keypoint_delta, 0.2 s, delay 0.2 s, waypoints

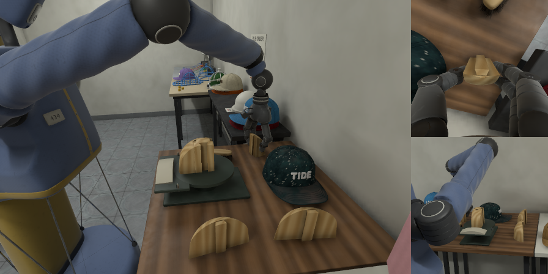R 203 420 816, 0 100 0, -37 0 93, 47, tips 0 -34 176, 15 35 178, -15 35 178. Base. Camera 469, -1 42 91, 100 3 0

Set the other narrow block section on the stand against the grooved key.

R500499500495500513506501486t500520493i500483496m500483496 B500500500
